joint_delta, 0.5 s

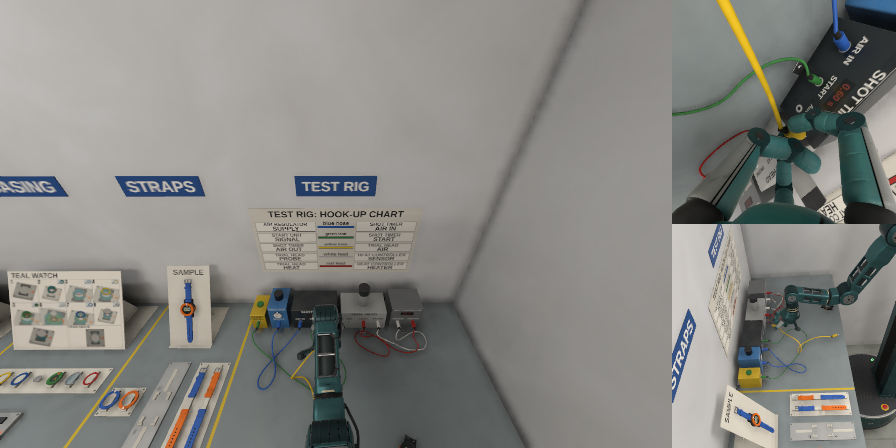R joints -4 21 83 0 -106 3, 585 28 886, 61 0 -79, 79 1 61, 23, tips 0 30 106, 12 7 137, -14 8 140. Torso joints 753. Base. Head 0 33. Camera 119 0 1668, 84 0 -55, 0 -100 0

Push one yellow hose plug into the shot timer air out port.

R500500508500493501485t500500500i483490484m516491487 T477 B500500500
